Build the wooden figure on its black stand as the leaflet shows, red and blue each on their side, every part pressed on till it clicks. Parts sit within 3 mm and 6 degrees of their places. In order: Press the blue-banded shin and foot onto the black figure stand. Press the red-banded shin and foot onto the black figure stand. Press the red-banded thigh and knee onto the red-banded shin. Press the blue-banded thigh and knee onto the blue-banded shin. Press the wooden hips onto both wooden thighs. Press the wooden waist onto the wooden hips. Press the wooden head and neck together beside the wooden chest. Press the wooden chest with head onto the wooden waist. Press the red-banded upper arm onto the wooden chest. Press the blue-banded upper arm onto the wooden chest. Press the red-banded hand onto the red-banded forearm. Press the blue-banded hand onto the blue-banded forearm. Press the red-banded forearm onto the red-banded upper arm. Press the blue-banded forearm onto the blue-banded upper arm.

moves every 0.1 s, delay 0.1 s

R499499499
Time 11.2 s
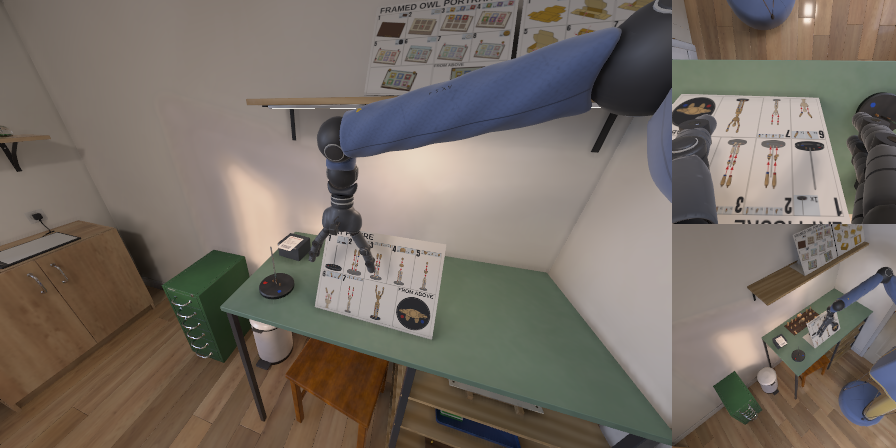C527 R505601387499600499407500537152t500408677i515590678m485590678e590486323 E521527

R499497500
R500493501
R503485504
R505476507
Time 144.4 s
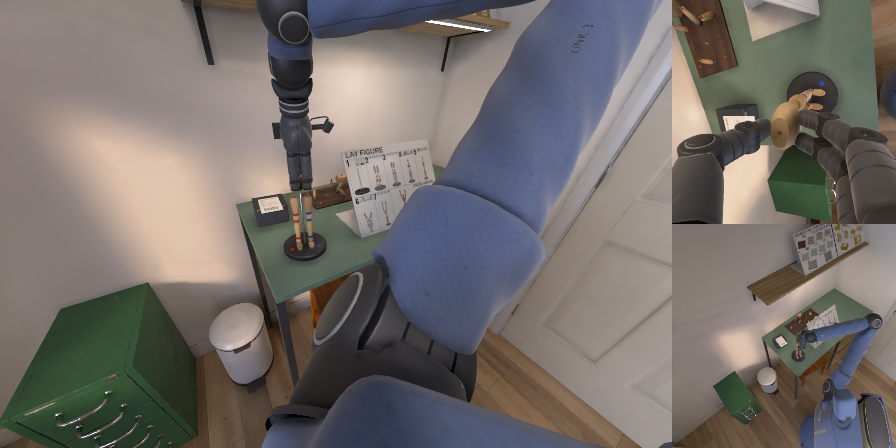C533 R476555395494594533519534408027t500475676i515524678m485524678e589462351 E428532

R501505500498498504500
R501506500
R500505499
R499504498
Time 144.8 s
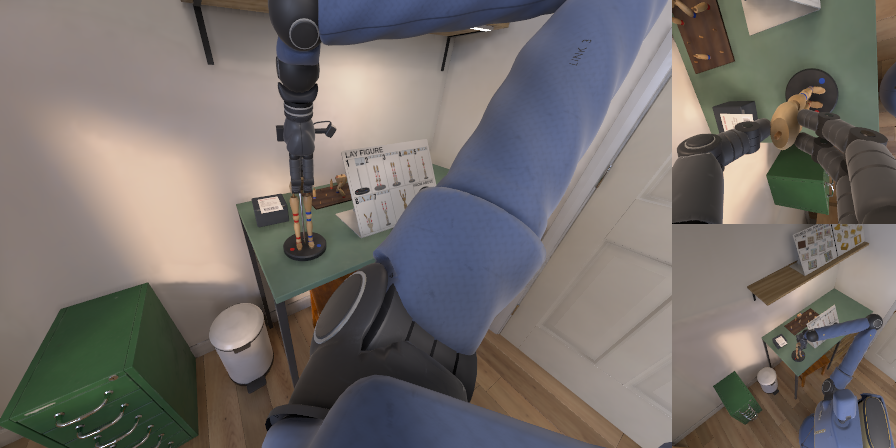C533 R476558396490594531520533408027t500475676i515524678m485524678e593466353 E428532

R499504498
hold
hold
hold
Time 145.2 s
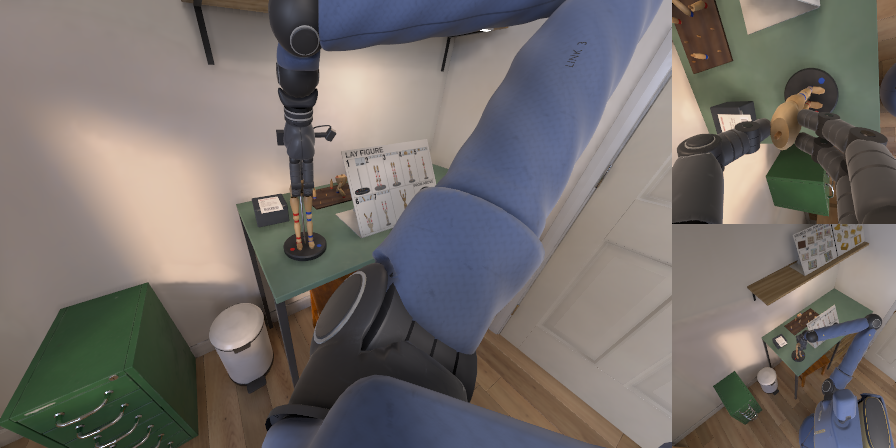C533 R476559396490594532520533408027t500475676i515524678m485524678e593467354 E428532

hold
R500502499t500516494i500487496m500486495
R500505499t500519493i500485495m500484495
R500506499t500520493
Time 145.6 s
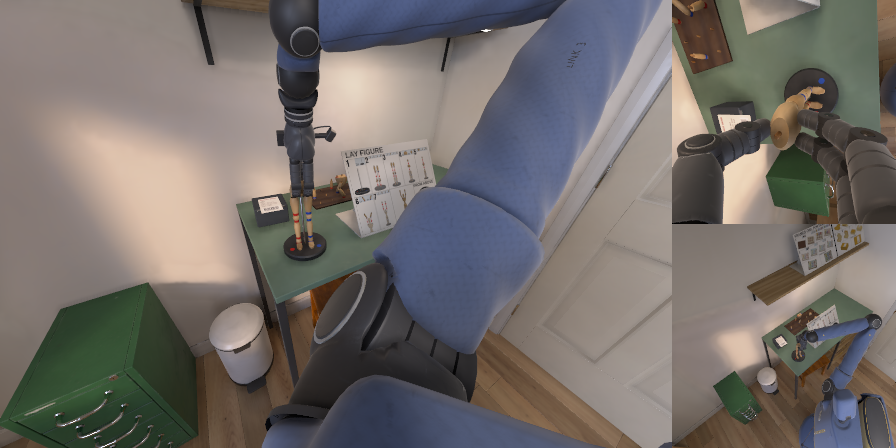C533 R476560396490594532520533408026t500475676i515523677m485524678e593467354 E428532

R500507499t500522491i500483494m500481493
R500508499t500525489i500481493m500479492
R500508499t500528487i500479492m500477491
R500508500i500480493
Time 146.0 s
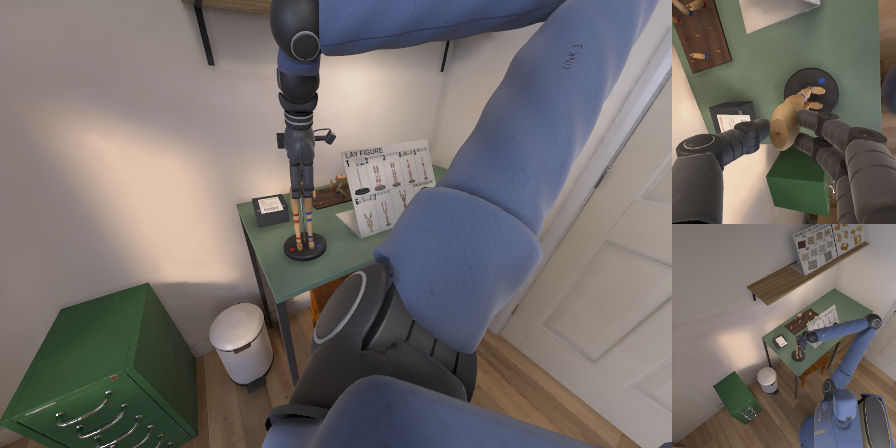C532 R476561396490594532520534408026t500474676i515522676m485522677e593468355 E428532

Rt500529488
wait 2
R500505499
R500501499
R500498499
R500496499
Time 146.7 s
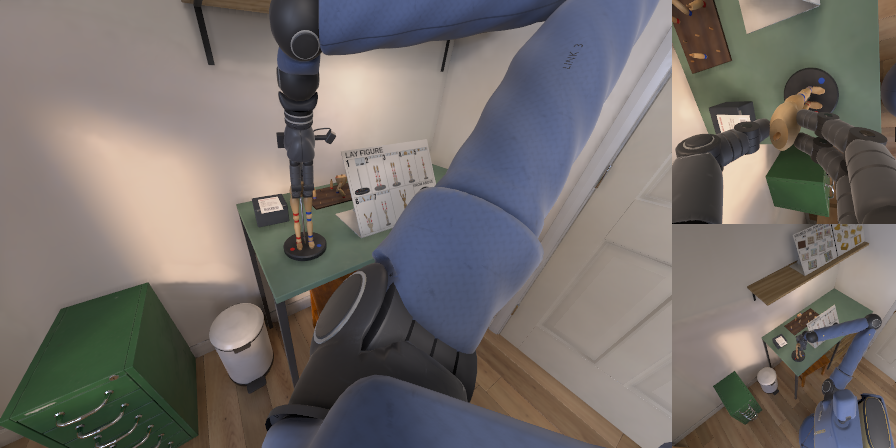C533 R476560396490594532520533408025t500475675i515523677m485523677e593467355 E428532

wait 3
R501496499
R501495499
Rt500527489i500478492
hold
hold
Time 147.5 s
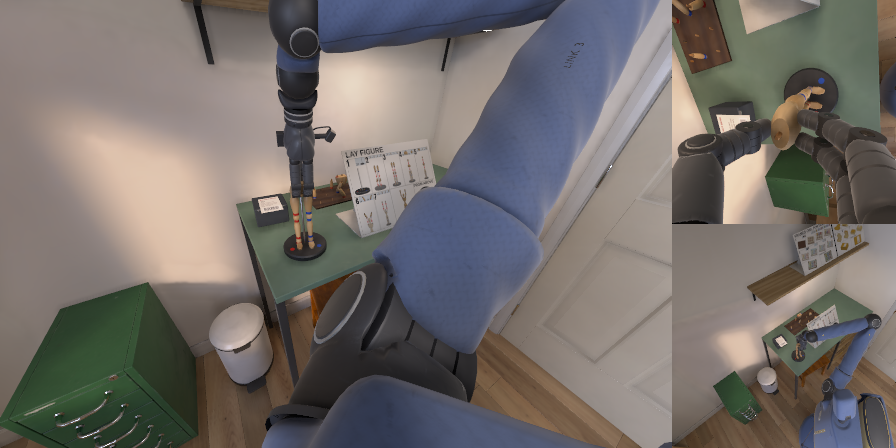C533 R476560396491595531520533408025t500476676i515524678m485524678e593467354 E428532

R501498498t500514495i500488496m500487496
R501501498t500500499i500499500m500499500
Rt500499500i500502500m500502500
Rt500498500i500503500m500503500
Rt500498500i500504500m500504500
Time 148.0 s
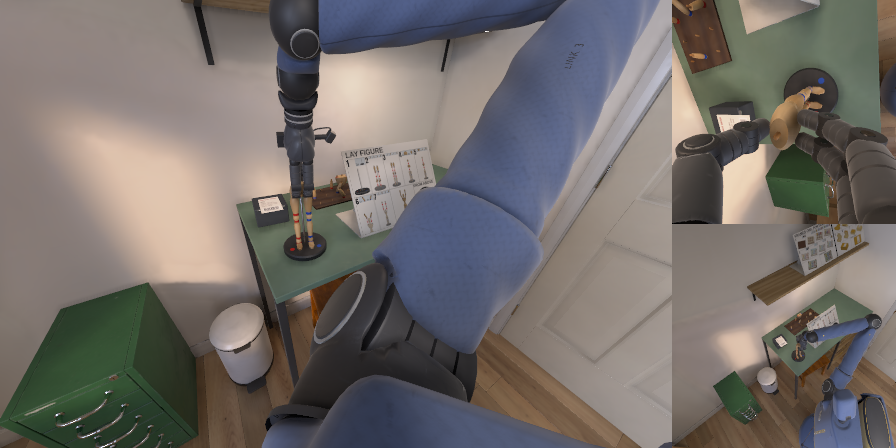C533 R476560396490594532520533408030t500473676i515525678m485526678e593467355 E428532

R500499499t500496500i500505500m500506500
R499494499t500495500
R499487499t500497500m500503500
R500477503500501500500
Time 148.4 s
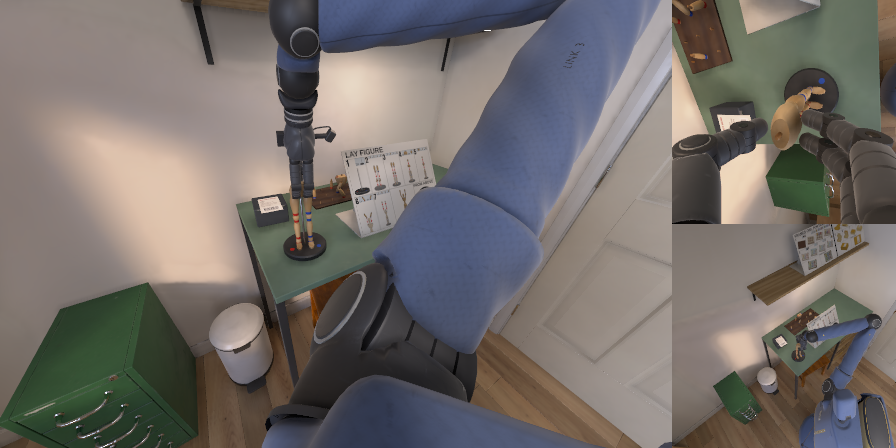C533 R476558396490594532520533408040t500468676i515530678m485531678e593467353 E428532

R500469509
R498470518499502500500
R496476528498502500500
R494490540497503500500
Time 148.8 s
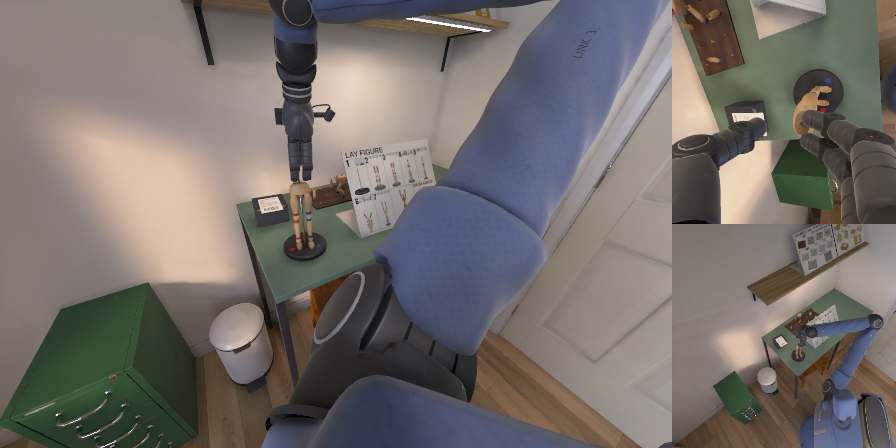C532 R476548402491595531518532407040t500468676i515530678m485531678e591463351 E428532

R493501550496504500500
R493512556496505500500e477505528
R493517559497505500500e476507530
R495519558497505500500
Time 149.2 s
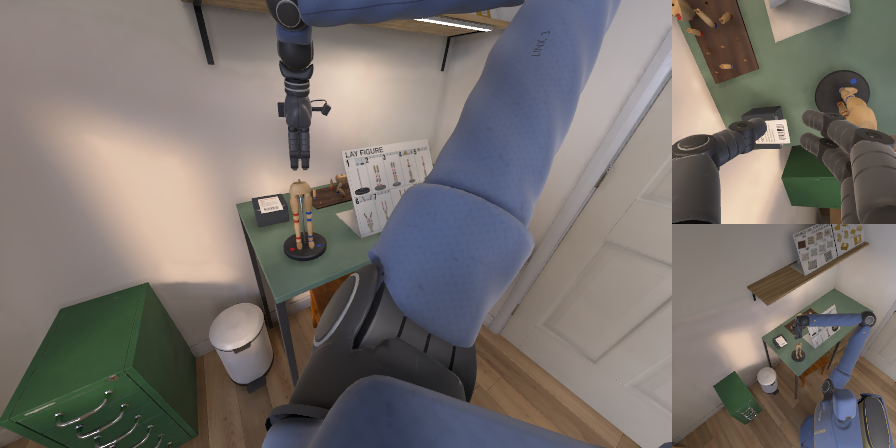C533 R474549423492597524512525404040t500468676i515530678m485531678e584463358 E428532

R498519557497505500500
R505520557497505500500
R513520556498506500500
R522520554498506500500
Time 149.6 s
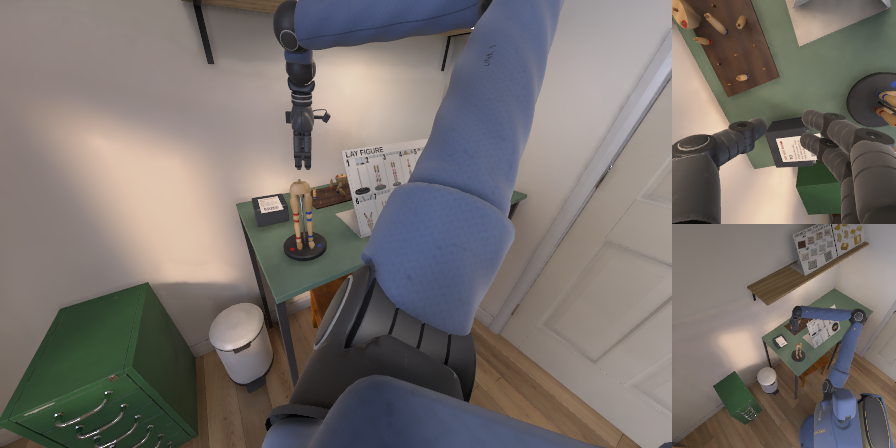C533 R476559450494598518504518402040t500468676i515530678m485531678e572468373 E428532

R529519550497505500500e486504513
R535519546497505499500e485496506
R541517543498505499500e490501507
R545516538498505499500
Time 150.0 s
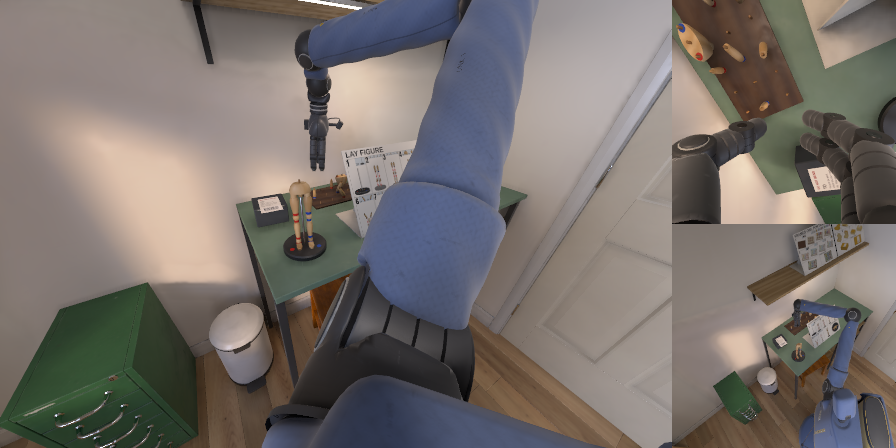C533 R489567470496599512497512401040t500468676i515530678m485531678e568469376 E428532

R550517536498505499500
R552516533498504499500
R554515530498504499500
R555514527498504499500
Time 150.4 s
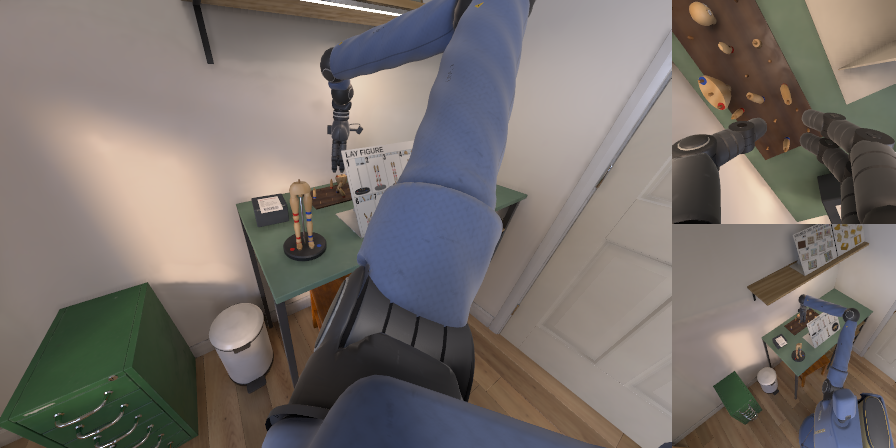C533 R511575484497600508491507401040t500468676i515530678m485531678e568473380 E428532

R555513526498504499500
R555513526498504498500
R556513526498504498500
R554514526498503498500
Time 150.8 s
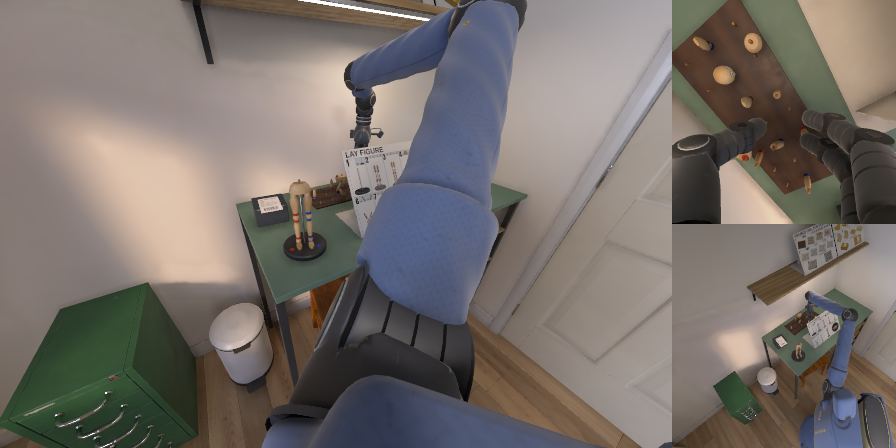C533 R534581496498600504485503401040t500468676i515530678m485531678e567478384 E428532

R552513525498503499500
R545513520498503499500
R535512515499503498500
R523509509
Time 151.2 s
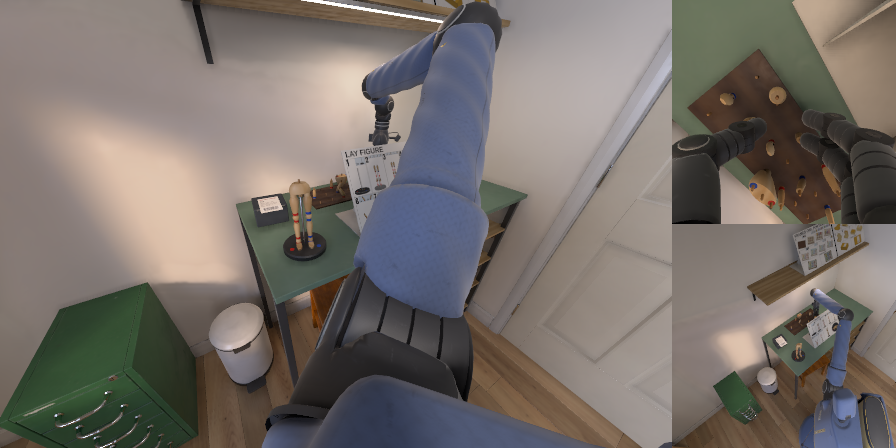C533 R551586504498600500482500402040t500468676i515530678m485531678e564483389 E428532

R512507504500501499500
R505503501
hold
hold
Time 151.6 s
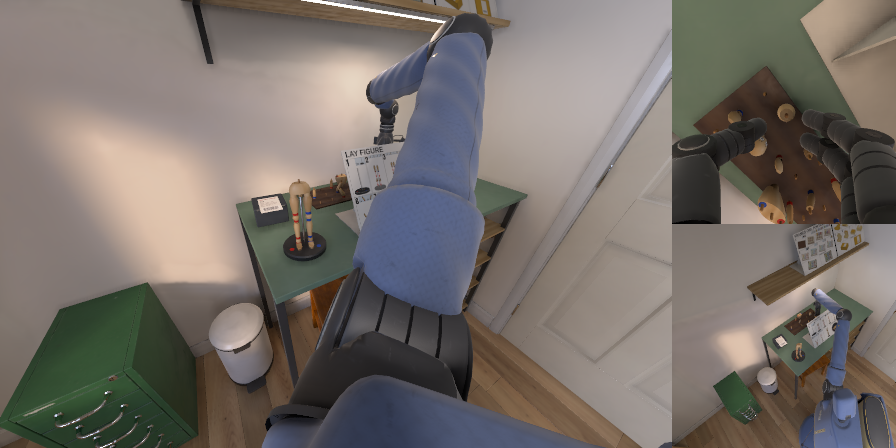C533 R556589506500600500480500402040t500468676i515530678m485531678e563486392 E428532

hold
R500502498i500501500m500499499
R500507498t500503499i500498500m500496499
R500515498t500501500i500499500m500498500
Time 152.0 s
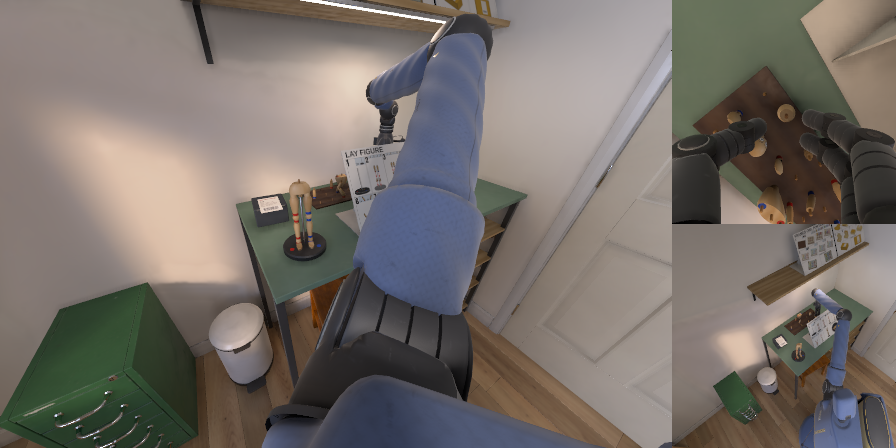C533 R556591506500600500480500402039t500469676i515530678m485530678e564487392 E428532

R499522499t500504499i500497499m500497499
R499525499t500508498i500494499m500494499
R499524498t500500501i500500501m500501500
R500518497m500502501
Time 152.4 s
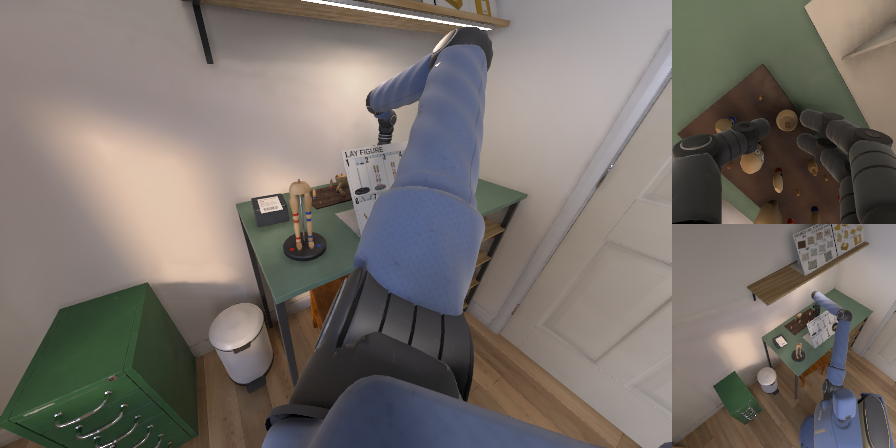C533 R556601506500600500480500402029t500474675i515526677m485525677e567491394 E428532

R500511498i500503501
R500503499
Rt500499500
hold
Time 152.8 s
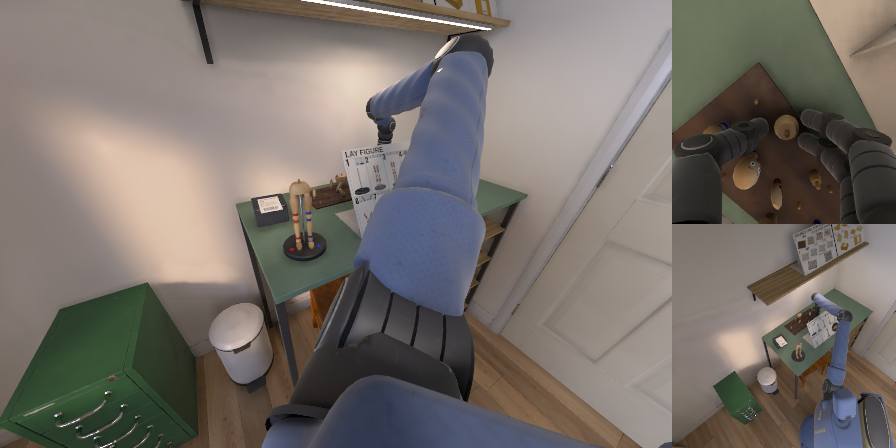C533 R556604506500600500480500402037t500470677i515529678m485529678e568493394 E428532

hold
Rt500505500i500495500m500495500
hold
R501497498t500505500i500495500m500495500
Rt500505500i500495500m500495500
Rt500505500i500495500m500495500
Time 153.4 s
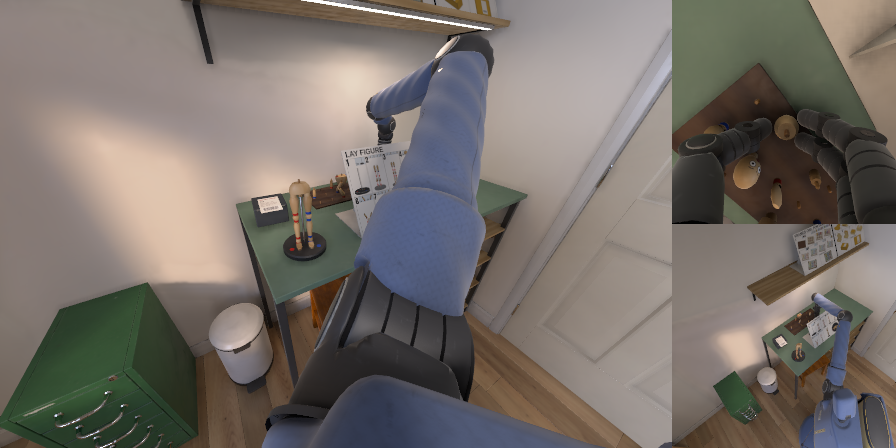C533 R556604506500600500480500402026t500475677i515524678m485523678e568493394 E428532

Rt500505500i500495500m500495500
R500499499t500505500i500495500m500495500
Rt500501500i500499500m500499500
Rt500507497i500495498m500495498
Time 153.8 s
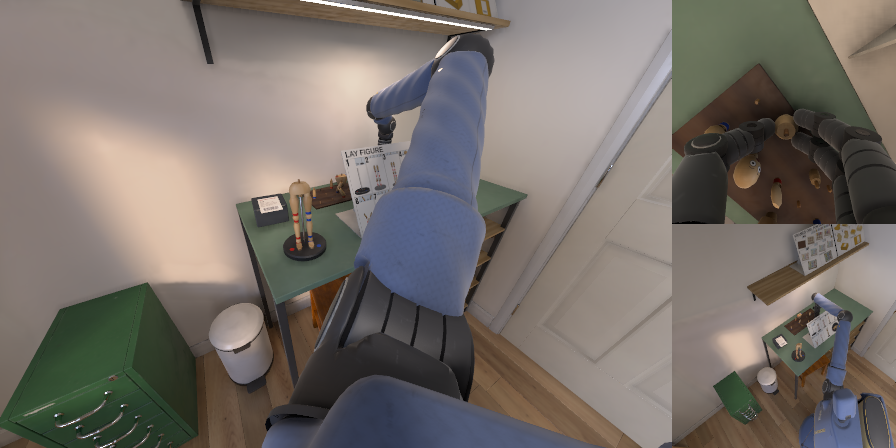C533 R556604506500600500480500402019t500479677i515520679m485520679e568493394 E428532

Rt500514494i500490496m500490496
Rt500518492i500486495m500487495
Ri500487495
R500497498i500486495m500487495
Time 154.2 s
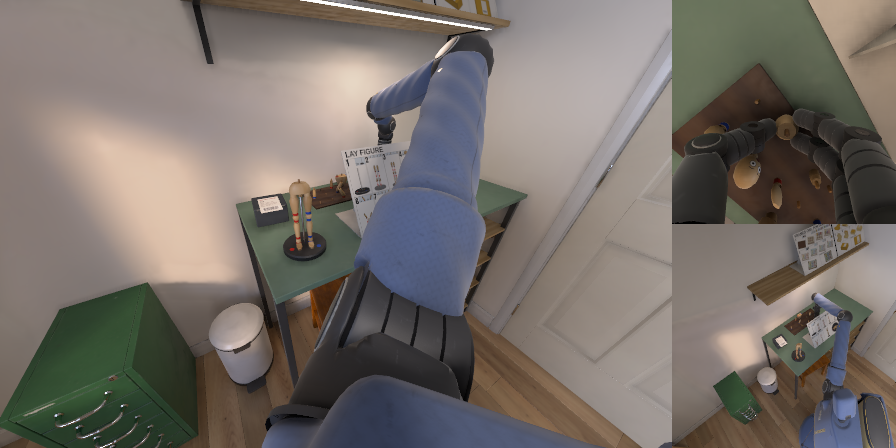C533 R556604506500600500480500402016t500481676i515519678m485519678e568493394 E428532

R500493498
R499488499
R494482500
R486479501
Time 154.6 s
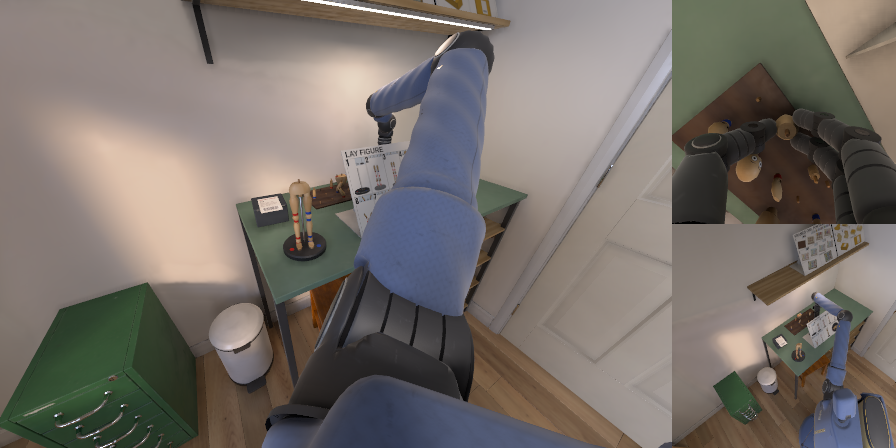C533 R555600506500600500480500402016t500481676i515519678m485519678e566491394 E428532

R475480501500500499500
R464483498
R457483489500501500500
R454480479500502501500
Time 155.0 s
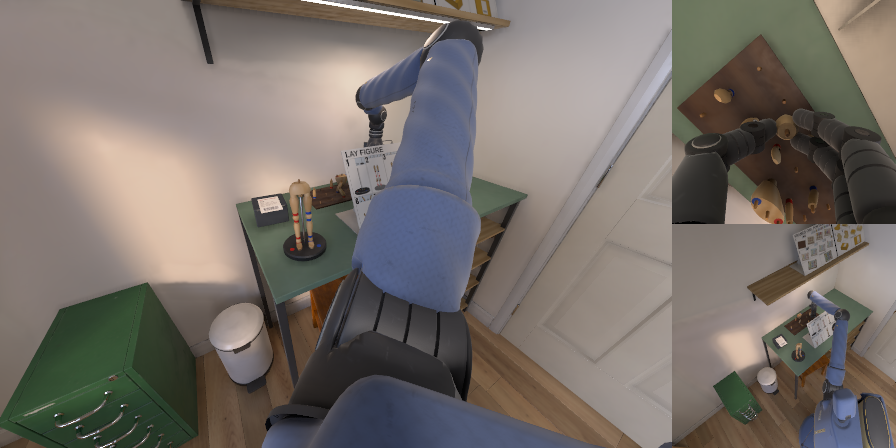C533 R541593505501600500480500402016t500481676i515519678m485519678e560487394 E428532

R454478470500503501500
R454477465500503501500e498484490
R455477463500503500500e495479487
R456478461499503501500e495481488
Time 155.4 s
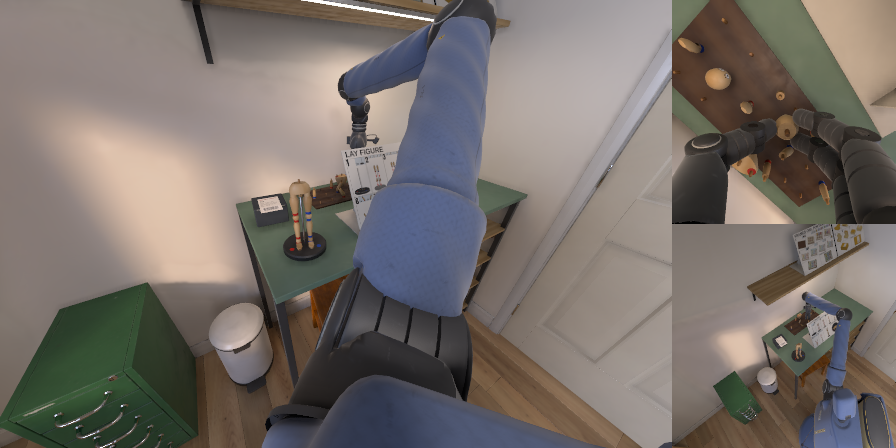C533 R522584493501600501476501403016t500481676i515519678m485519678e561477387 E428532

R456478460499503501500e498487491
R458478461499503501500e500491493
R459477459499503501500e500491493
R461476457499503501500e500491492
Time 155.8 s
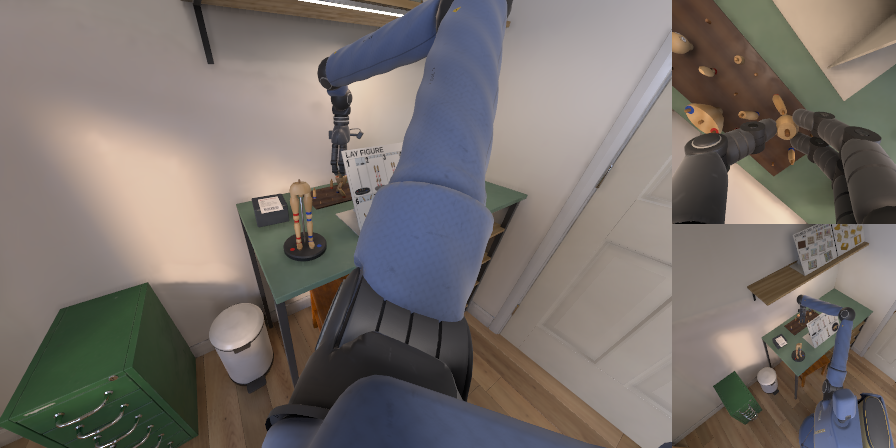C533 R503576477501600501472501404016t500481676i515519678m485519678e562471381 E428532

R464475454499504501500e498486487
R467475453499504501500e494478481
R470475450499504501500e498479480
R475475448499503501500e505485483
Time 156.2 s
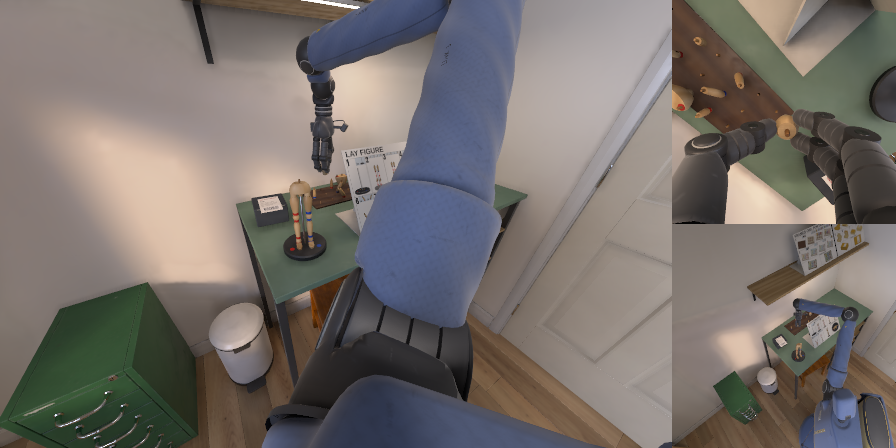C533 R489566458501600501466502406016t500481676i515519678m485519678e561461373 E428532

R480475447499503501500e510490484
R483474445498504501500e512492483
R488474444498504501500e514493482
R491474443499504501500e517493480
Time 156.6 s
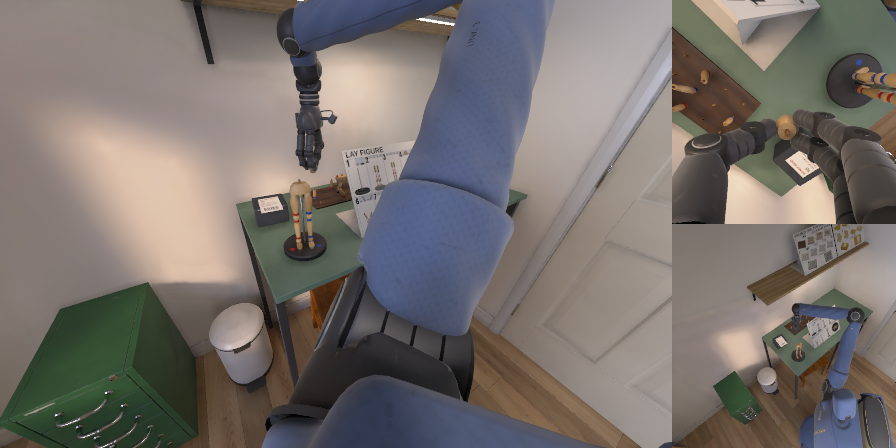C533 R480556436500600501461501408016t500481676i515519678m485519678e567456364 E428532

R495474442499504501500
R497475442498503501500
R497477444498503501500
R497481447498503500500
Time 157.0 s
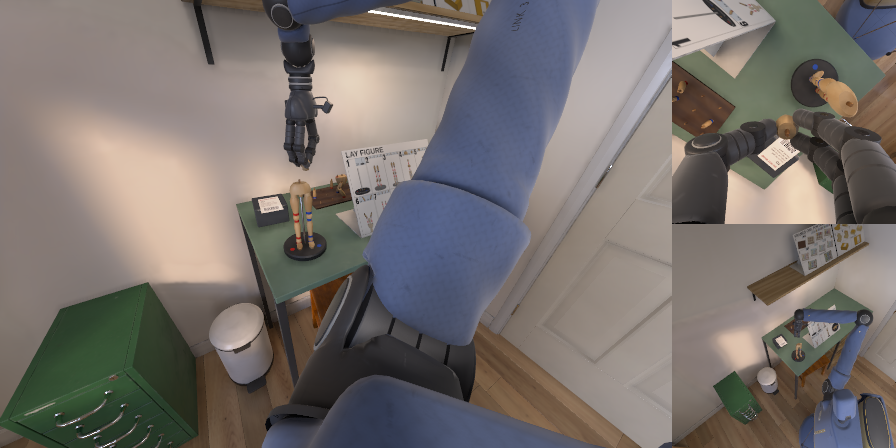C533 R478546413500600502457501410016t500481676i515519678m485519678e575454354 E428532

R498488455498503500500
R498495465
R499502477
R499506488499501500500
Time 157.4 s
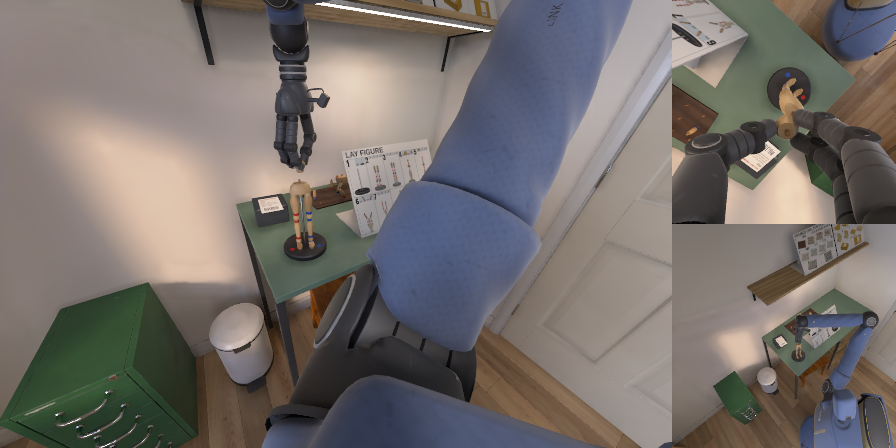C533 R477544398500600501454501411016t500481676i515519678m485519678e579454350 E428532

R499505495
R500501498
R501498498499500501500
R501498498
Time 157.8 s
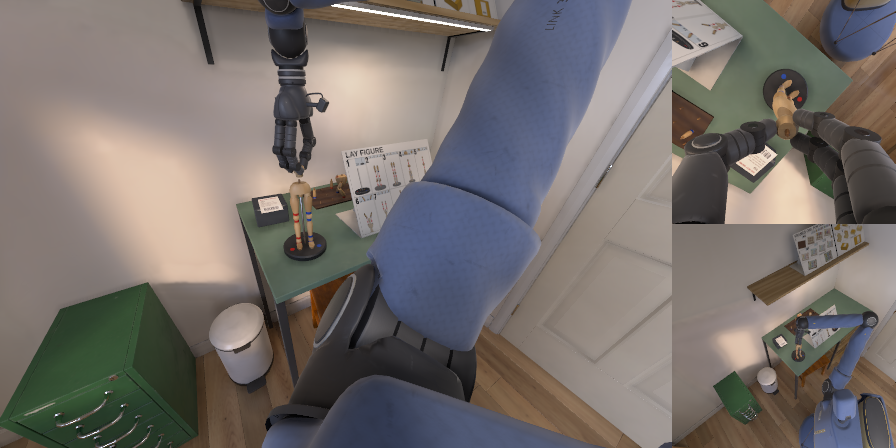C533 R477546397500600500453500411016t500481676i515519678m485519678e579454350 E428532

hold
R500499499
hold
R500500499
R499504500499500500500
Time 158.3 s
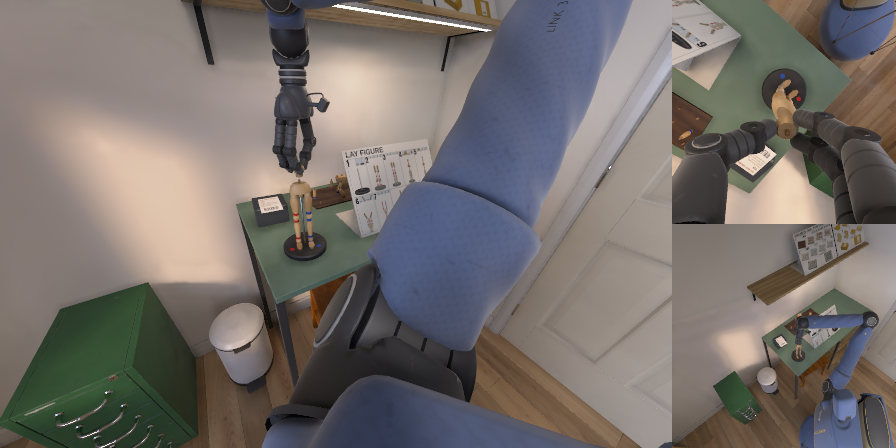C533 R477546397499600500453499412016t500481676i515519678m485519678e580455351 E428532

R499506500498500500500
R500506500
R500504499
R500504498e499501502
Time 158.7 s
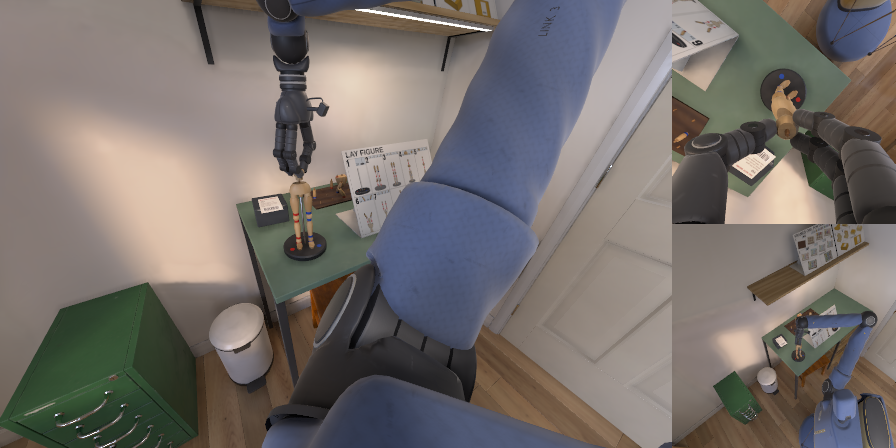C533 R476548397499600498453498412016t500481676i515519678m485519678e580456353 E428532

R501504498e499501502
R501502499
hold
hold
